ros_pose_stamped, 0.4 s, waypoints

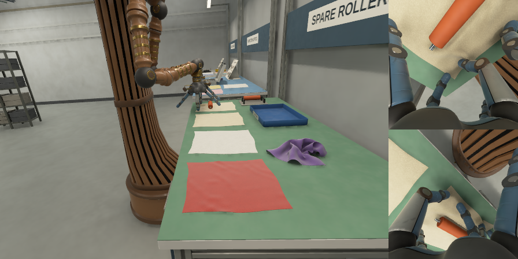R 348 -60 843, 0 0 -100, 1 100 0, 30, tips 0 -25 179, 146 0 157, 0 25 179, -146 0 158. L 356 114 845, 0 0 -100, -1 -100 0, 34, tips 0 30 182, 143 0 160, 0 -24 180, -146 0 158. Base. Camera 436 -1435 1186, -9 93 -34, 100 7 -7
right_pose: {position: {x: 0.3480, y: -0.0597, z: 0.8431}, orientation: {x: -0.005, y: -1.000, z: 0.002, w: 0.001}}
right_gripper: {position: 0.0302}
right_thumb: {thumb_x: 0.0000, thumb_y: -0.0249, thumb_z: 0.1787}
right_index: {index_x: 0.1463, index_y: 0.0000, index_z: 0.1574}
right_middle: {middle_x: 0.0002, middle_y: 0.0249, middle_z: 0.1788}
right_ring: {ring_x: -0.1456, ring_y: 0.0000, ring_z: 0.1576}
left_pose: {position: {x: 0.3564, y: 0.1136, z: 0.8454}, orientation: {x: 1.000, y: -0.006, z: 0.000, w: 0.001}}
left_gripper: {position: 0.0338}
left_thumb: {thumb_x: 0.0000, thumb_y: 0.0298, thumb_z: 0.1819}
left_index: {index_x: 0.1434, index_y: 0.0001, index_z: 0.1599}
left_middle: {middle_x: -0.0001, middle_y: -0.0236, middle_z: 0.1799}
left_ring: {ring_x: -0.1458, ring_y: -0.0003, ring_z: 0.1576}
base: {forward: 0.0000, left: 0.0000, turn_left: 0.000}

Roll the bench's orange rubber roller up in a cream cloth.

right_pose: {position: {x: 0.3475, y: -0.0596, z: 0.8387}, orientation: {x: 0.000, y: -1.000, z: -0.001, w: 0.001}}
right_gripper: {position: 0.0303}
right_thumb: {thumb_x: 0.0000, thumb_y: -0.0250, thumb_z: 0.1787}
right_index: {index_x: 0.1458, index_y: 0.0000, index_z: 0.1569}
right_middle: {middle_x: 0.0002, middle_y: 0.0252, middle_z: 0.1792}
right_ring: {ring_x: -0.1449, ring_y: 0.0000, ring_z: 0.1582}
left_pose: {position: {x: 0.3562, y: 0.1214, z: 0.8469}, orientation: {x: 1.000, y: -0.008, z: -0.004, w: -0.001}}
left_gripper: {position: 0.0298}
left_thumb: {thumb_x: 0.0000, thumb_y: 0.0248, thumb_z: 0.1789}
left_index: {index_x: 0.1465, index_y: 0.0001, index_z: 0.1569}
left_middle: {middle_x: -0.0001, middle_y: -0.0248, middle_z: 0.1782}
left_ring: {ring_x: -0.1461, ring_y: -0.0003, ring_z: 0.1570}
base: {forward: 0.0001, left: 0.0005, turn_left: 0.000}
